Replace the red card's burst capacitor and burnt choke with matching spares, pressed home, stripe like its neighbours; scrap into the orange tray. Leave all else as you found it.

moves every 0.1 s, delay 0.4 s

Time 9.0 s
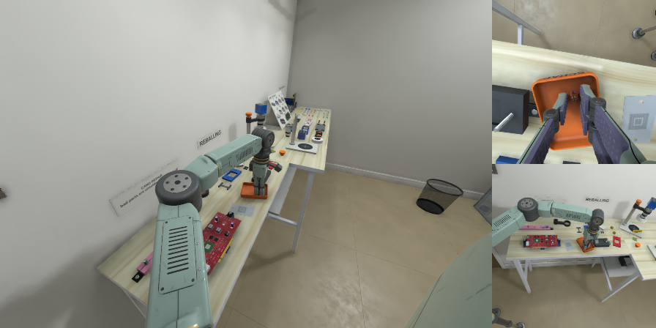C531 R516622399500600500473500404018e462567327

R496478497
R491473493
R480475483
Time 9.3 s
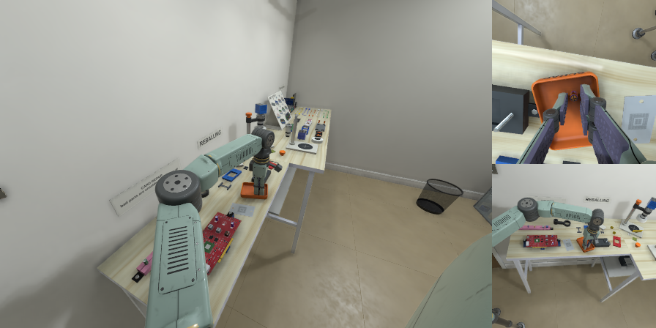C531 R516622399500600500473500404018e462567327

R468482474
R461489469
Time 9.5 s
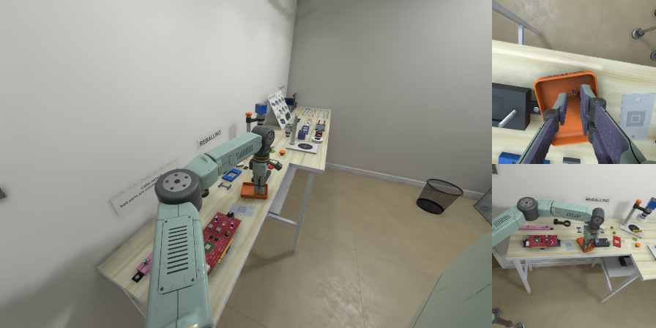C531 R516619399500600500473500404018e462566327

R459495467
R459499466499501500500
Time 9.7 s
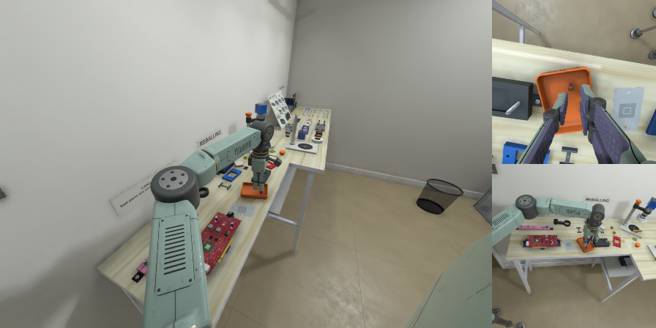C531 R514613398500600500473500404018e461563326

R458500466
R458500466
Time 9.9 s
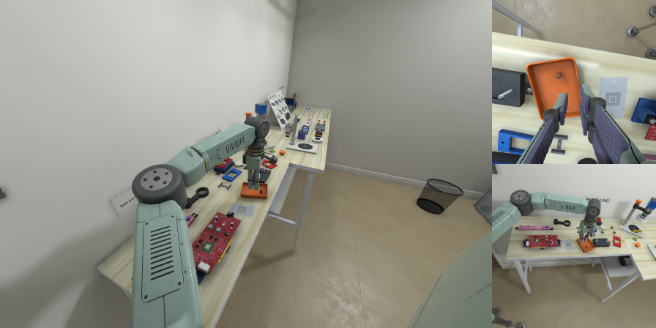C531 R508609392500600500473500404018e452560322

R457500465
R459500466
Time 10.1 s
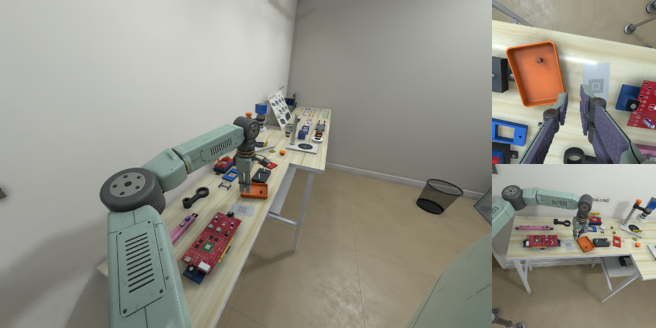C531 R499608385500600501473501404018e442559315

R458501466
R458501466
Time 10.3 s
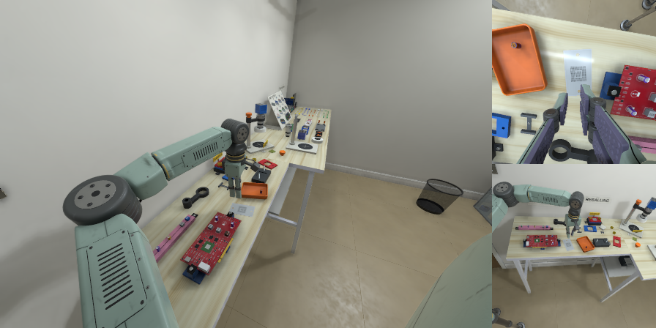C531 R490608377500600501472501404018e433559308

R458500465499501500500
R458500466
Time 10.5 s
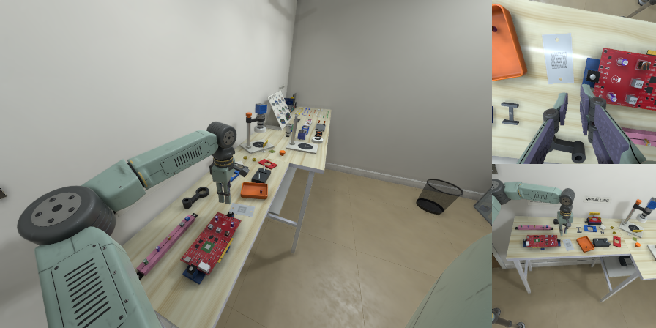C531 R480608370500600501472501404018e425559299

R458501466
R459501466
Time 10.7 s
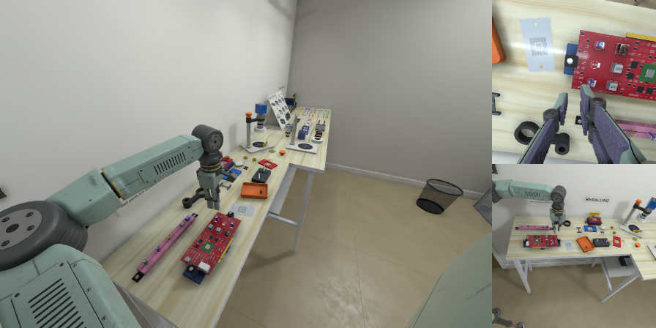C531 R471608362500600501472501404018e418559290

R459501467
R462504470e493495455
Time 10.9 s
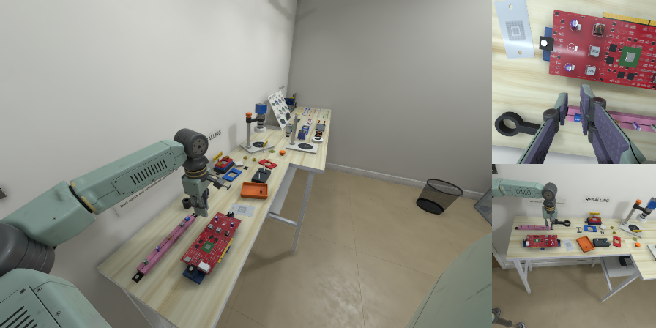C531 R462608355500600501471501404018e412560280

R467507473e497491459
R475511479
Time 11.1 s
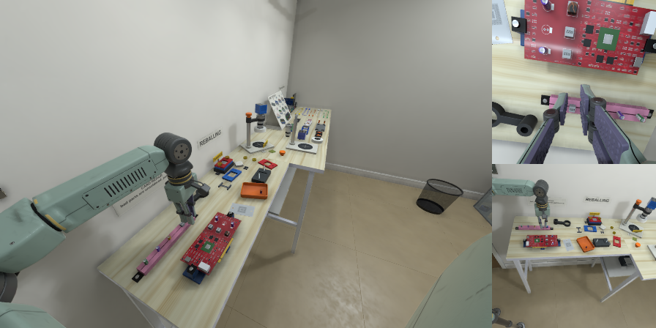C531 R452608347500600500471500404018e407561270

R484513487
R492512494
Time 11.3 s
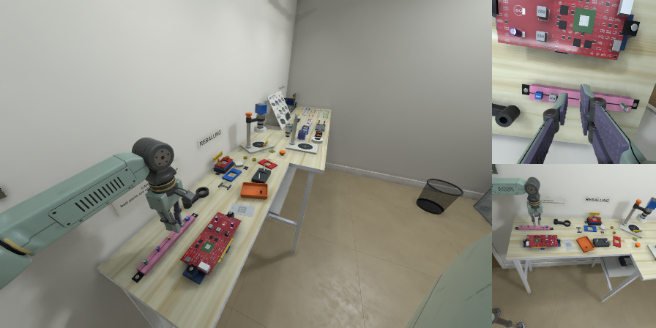C531 R443608340500600500471500404018e404563259

R497509498
R500505499
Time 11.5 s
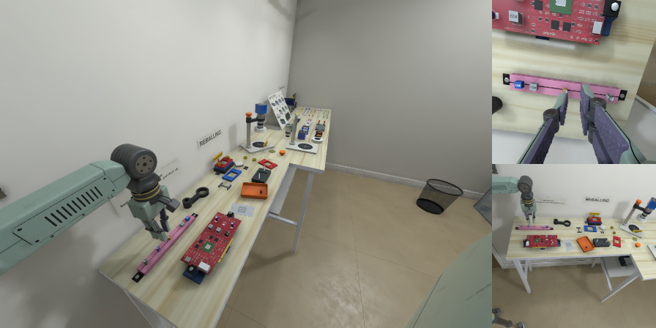C531 R436609334500600500471500404018e404561250

hold
R500500500
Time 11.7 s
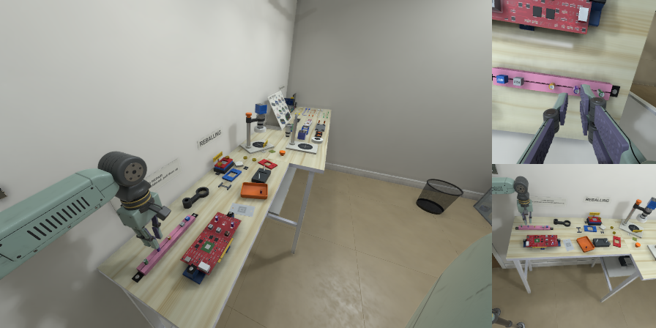C531 R432612330500600500471500404018e403563246

hold
hold
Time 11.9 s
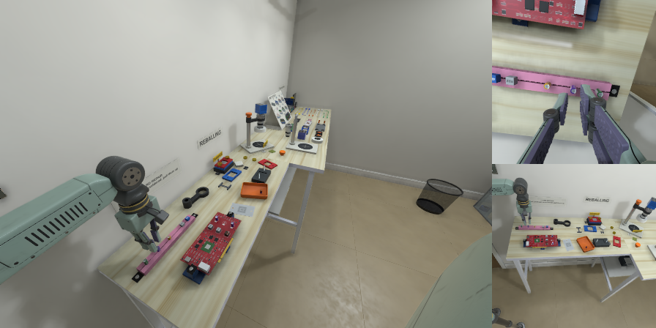C531 R431614330500600500471500404018e403564245

R500503500
R501506501
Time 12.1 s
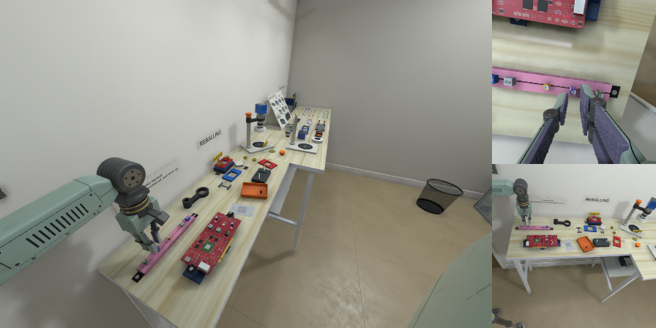C531 R431615330500600500471500404018e403564245

R501510501
R501512500
R500509500
R500506500
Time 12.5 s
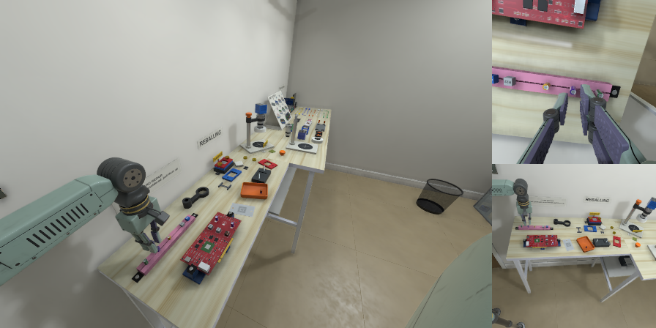C531 R431615330500600500471500404018e403564245

hold
hold
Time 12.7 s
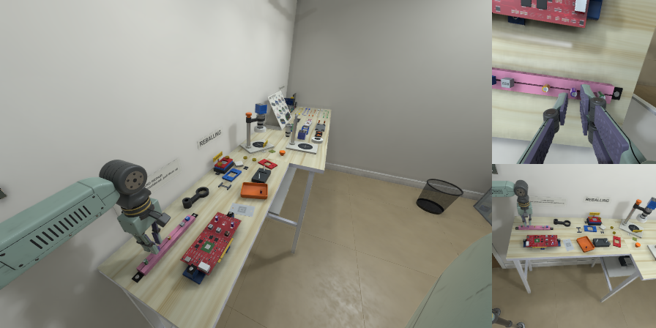C531 R431617330500600500471500404018e402565245

R500500500500501500482
hold
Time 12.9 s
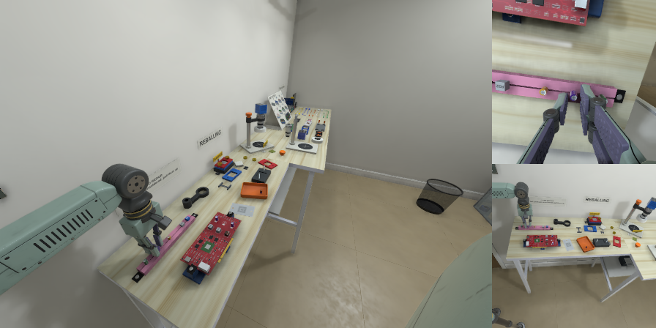C531 R432620330500600500471500404018e402566245

hold
hold
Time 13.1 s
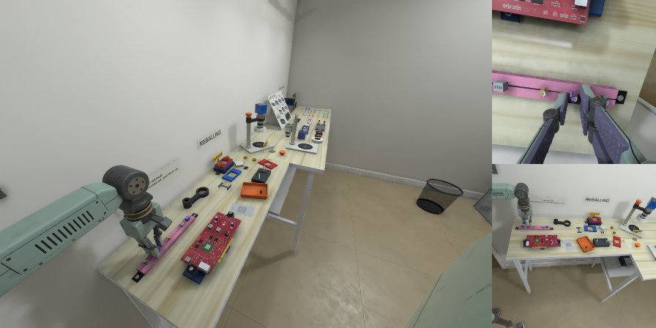C531 R432620330500600500471500404018e402566245

hold
hold
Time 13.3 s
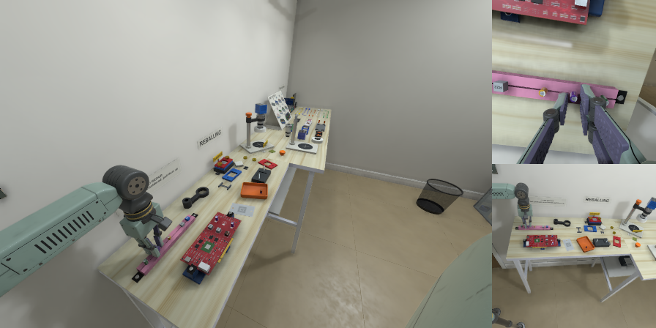C531 R432620330500600500471500404017e402566245

hold
hold
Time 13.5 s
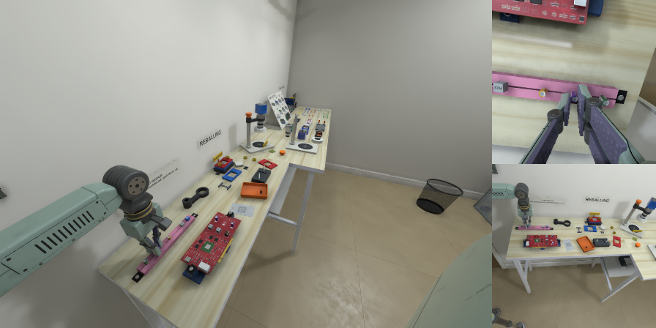C531 R432620330500600500470500405009e402566245

R500494500
R501487500
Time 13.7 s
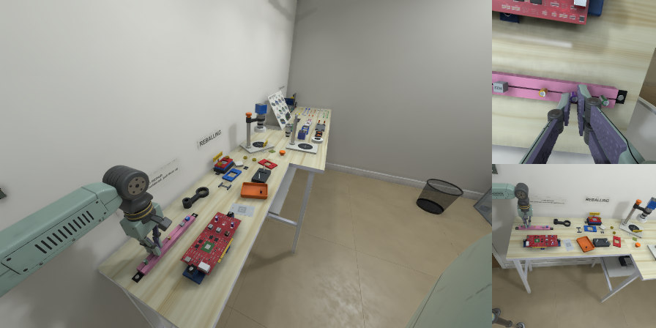C531 R432621330500600500470500405009e402566245

R506480503
R514476507
R526478513
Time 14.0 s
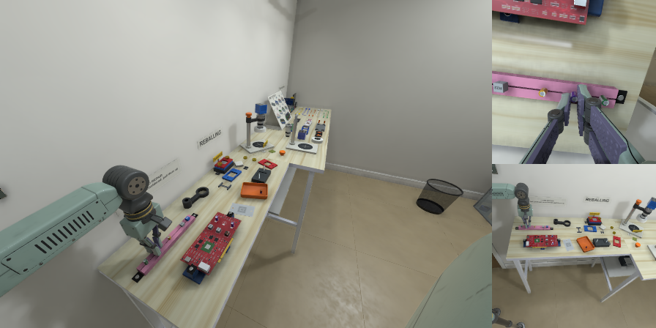C531 R432620330500600500470500405009e402566245

R538484518
R545492521
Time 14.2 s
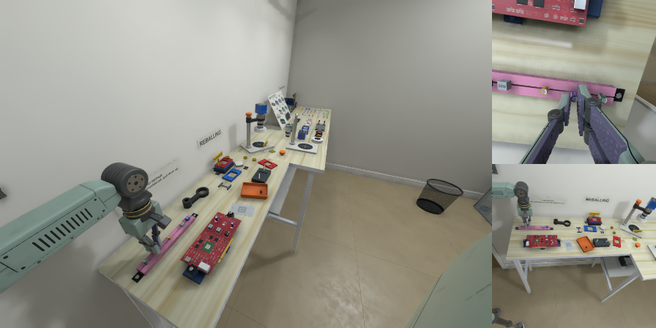C531 R432618330500600500470500405009e402565245

R547496522
R547499522
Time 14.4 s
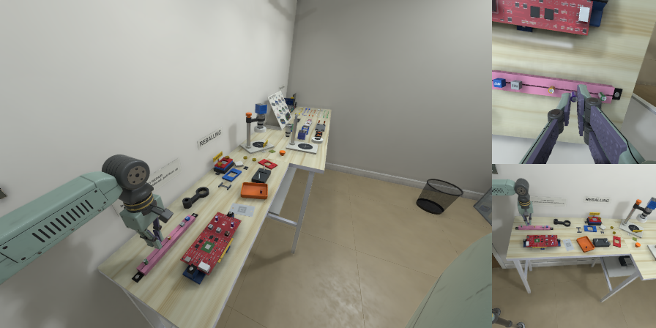C531 R435612331500600500470500405009e403562247

R546500521
R545502520
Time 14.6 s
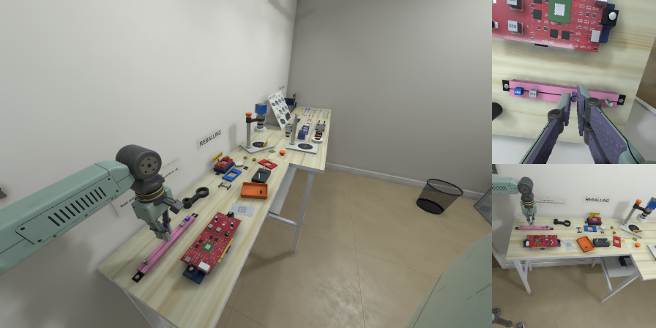C531 R443609335500600500470499405009e405559254

R540503519
R532504515
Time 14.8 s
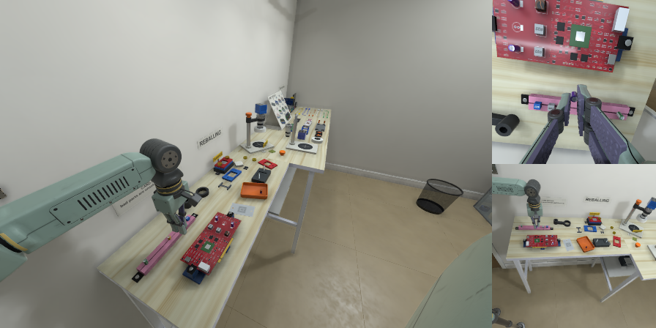C531 R453608340499600499470499405009e407557264

R525505511
R517508508
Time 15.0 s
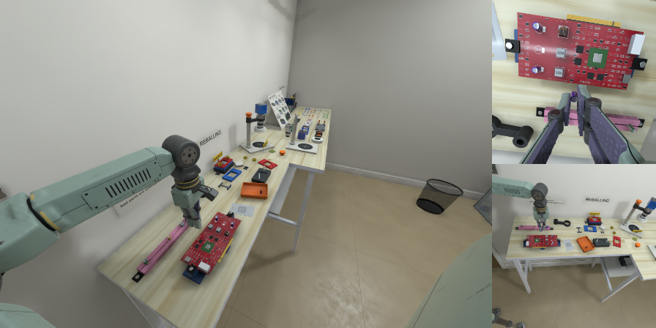C531 R463608345499600499470499405009e410555273

R509511505
R503511501
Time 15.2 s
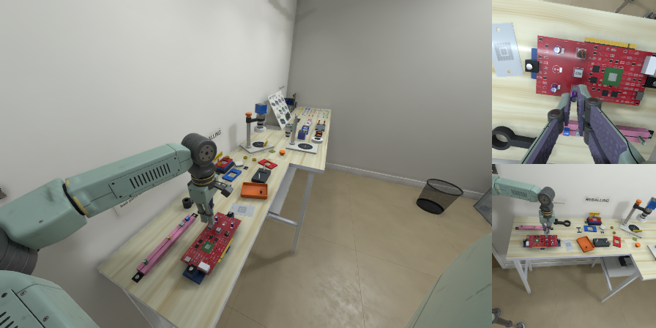C531 R473608349499600499470499405009e414554281

R500509500
R500505500
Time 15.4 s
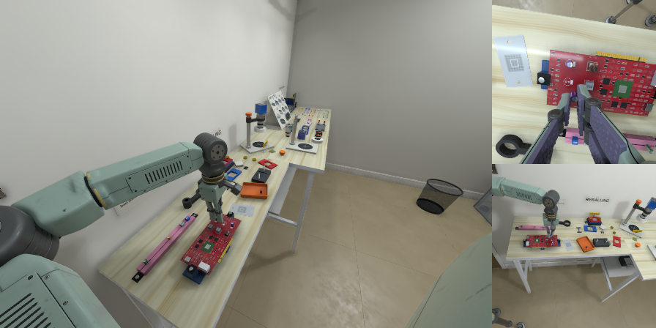C531 R478609351500600499470499405009e417554286

R500503500
hold
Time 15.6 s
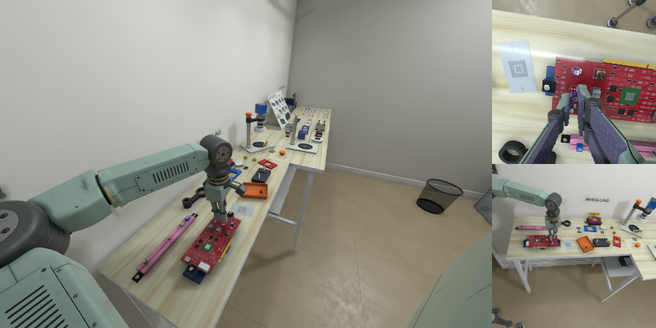C531 R481612353500600500470499405009e418555288

hold
hold
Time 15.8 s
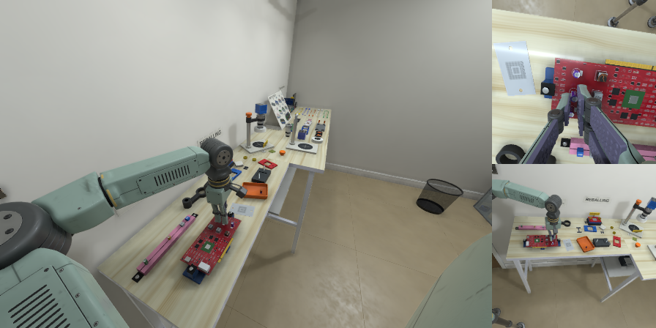C531 R481614353500600500470500405009e418556288

R500501500501501500500
R500502500502501501500
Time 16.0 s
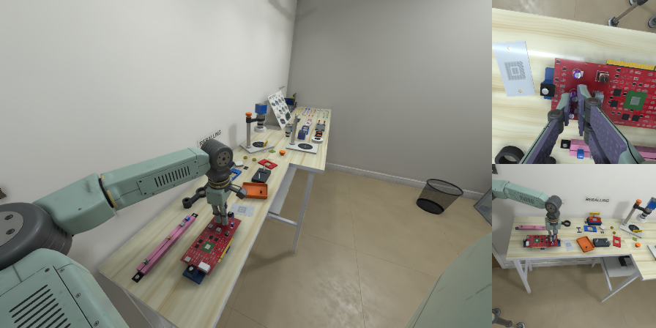C531 R481615353500600500470500405009e418556288

R500502500
R500502500
R500502500
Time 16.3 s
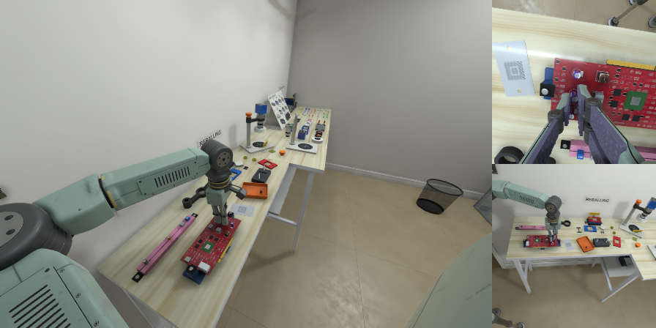C531 R481615353500600500470500405009e418556288

hold
hold
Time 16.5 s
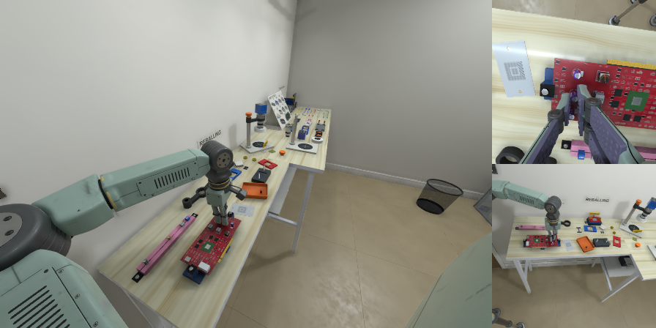C531 R481615353499600501469501405009e417556288

hold
R500502500499500499500
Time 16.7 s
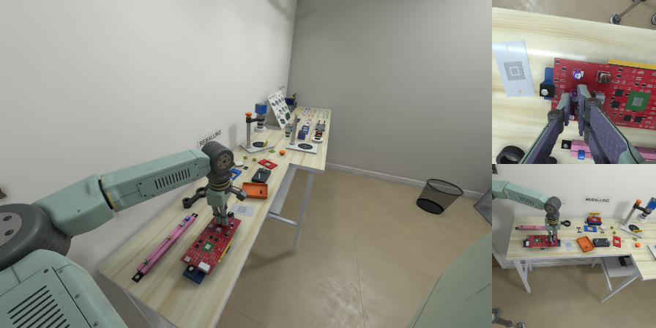C531 R481616353499600502469501405009e417556288

R500504500
R500505500
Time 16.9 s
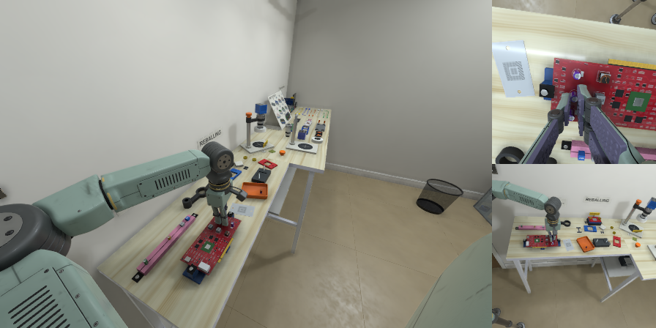C531 R481616353499600501469501405009e417556288

R500506499499499500500
R500506499
hold
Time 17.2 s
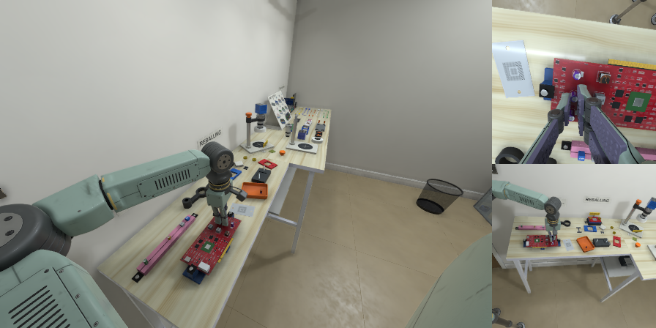C531 R481616353500600501469501405009e417557288

hold
R500504499
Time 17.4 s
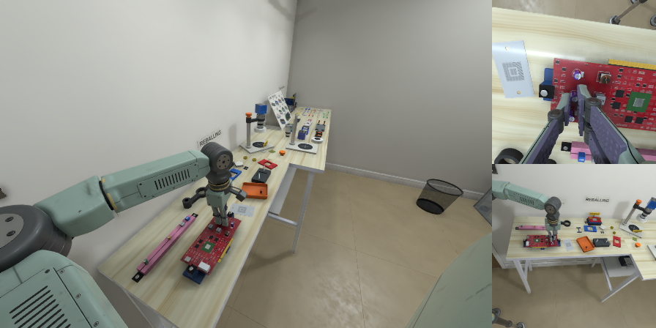C531 R481616353500600501469501405009e417557288

R500502499
R500500499
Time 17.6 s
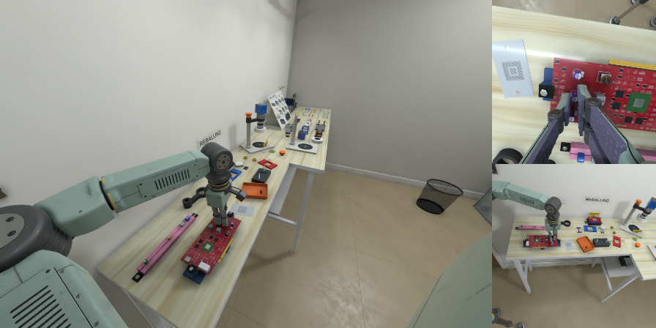C531 R481616353500600500470500405009e417557288

hold
R500499499
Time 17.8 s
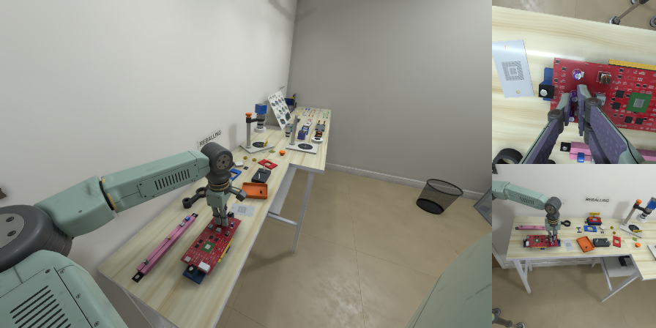C531 R481616353500600500470500405009e417557288

hold
hold
R500499499500501500510
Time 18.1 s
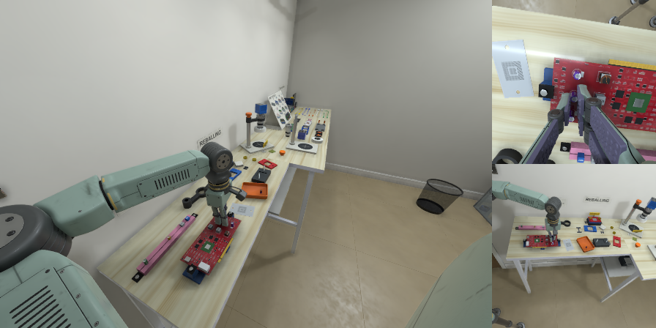C531 R481616353500600500470500404009e417557288

R500499499500501500508
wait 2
R500498500
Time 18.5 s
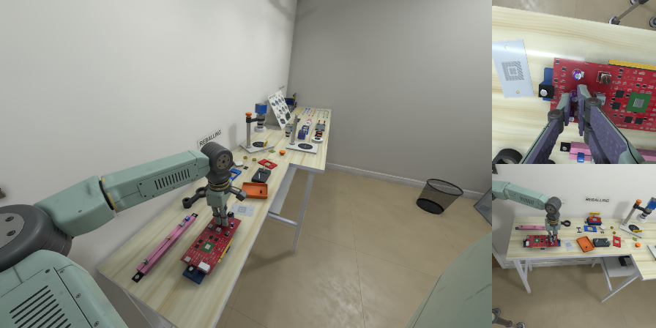C531 R481616353500600500470500405009e417557288

R500492500
R501487499
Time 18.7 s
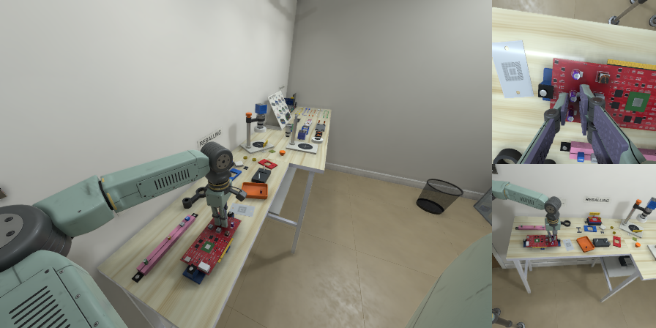C531 R481616352500600500469500405017e417557288

R502486495500499500500
R503488493500490500500
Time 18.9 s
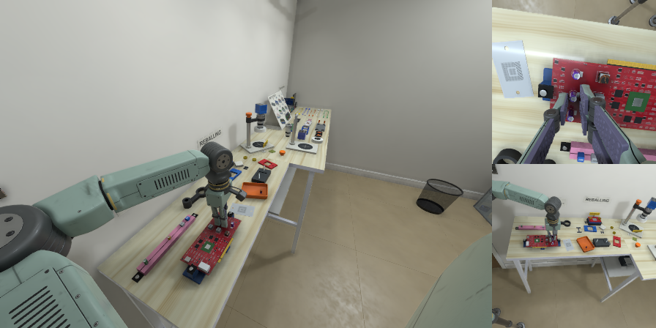C531 R481616352500600500469500405017e417557288

R503494492500476500500
R504498491500466500500e499496496
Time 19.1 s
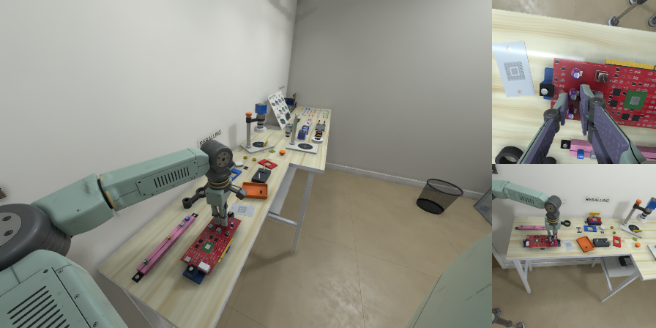C531 R481614352500600500469500405017e417556288

R504499491500462500500e498501497
R503499492500462500500e499497496
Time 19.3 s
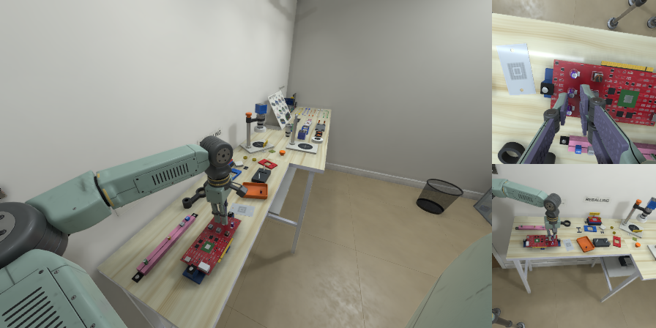C531 R481611351500600500472500404017e417554287

R503500491499462500500e498502498
R503501491500461500500e498502498
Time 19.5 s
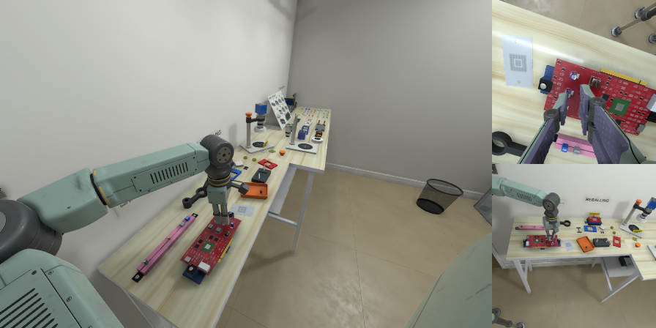C531 R482610349500600500494500400017e418552286

R503502492500462500500e499496495
R503501492500463500500e498503498
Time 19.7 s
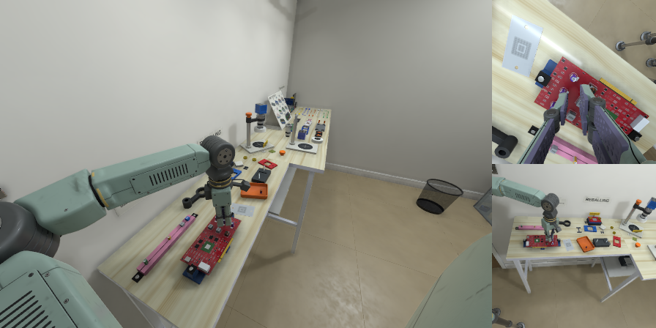C531 R483609347500600500523500403017e417552285

R503502491500463500500e497504498
R503507492500473500500
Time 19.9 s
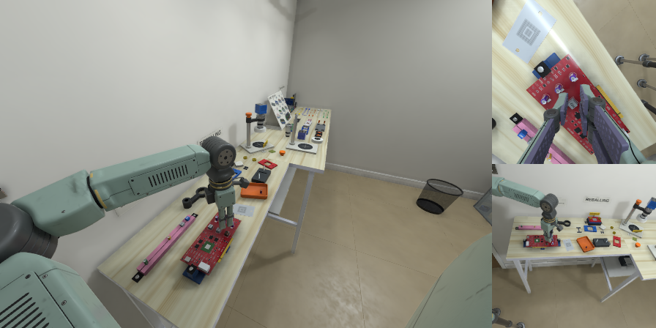C531 R484610345500600500550500413017e417552285

R502513494500487500500
R501514497
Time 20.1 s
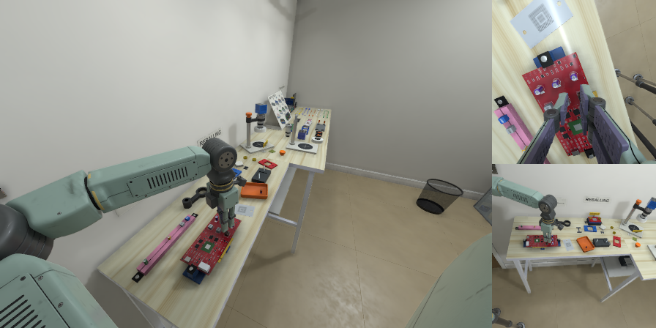C531 R484610343500600500573500432017e417551284

R500511499
R500507500500501500483
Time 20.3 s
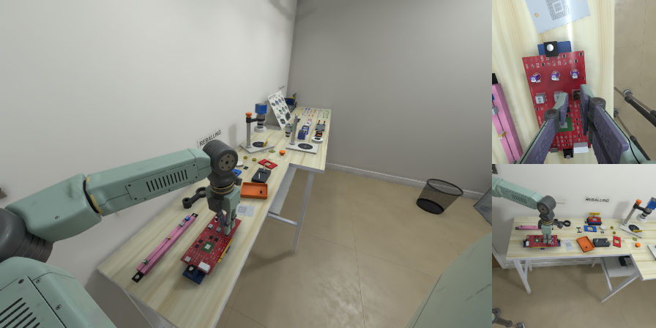C531 R485611341500600500588500453017e416553283

R500503500
hold
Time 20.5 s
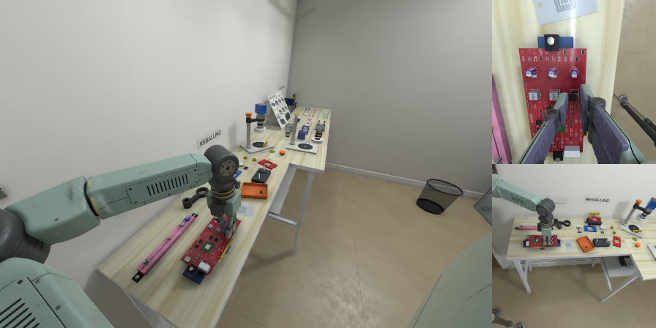C531 R485614340500600500591501459017e416552283

hold
hold
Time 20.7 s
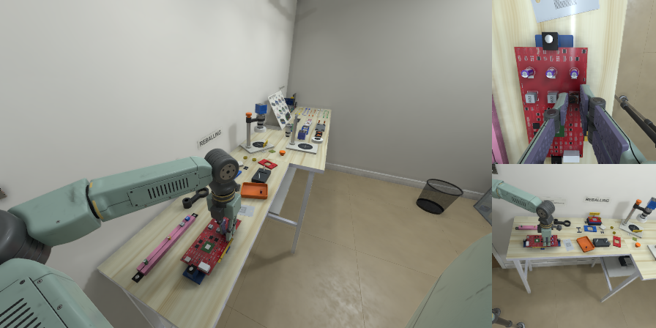C531 R485616340500600500591500458017e415553283

hold
hold
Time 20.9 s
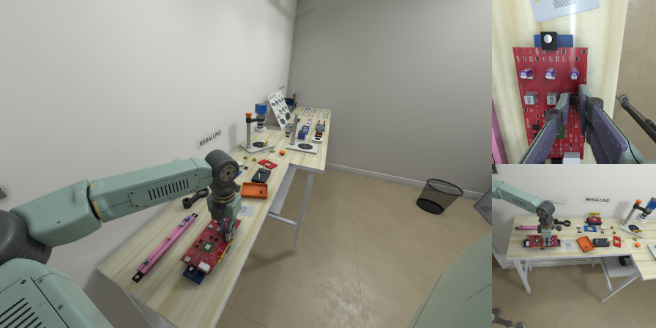C531 R485616340500600500591501458013e415554283

hold
R500496500
